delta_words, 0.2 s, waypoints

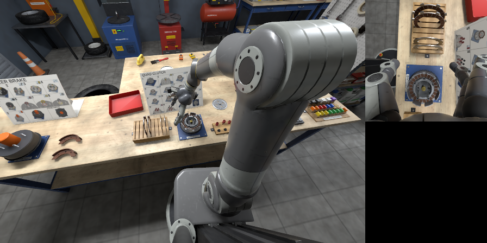R -45 557 466, -44 89 -9, -17 2 99, 124, tips 0 -78 177, 30 119 162, 0 70 180, -30 119 162. Camera 745, 0 82 58, 100 0 0

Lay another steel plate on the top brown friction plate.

R left 25 up 3 near 3 tipaway 2 tipright 9 open 8t500498498i500506495m500508498r500505496
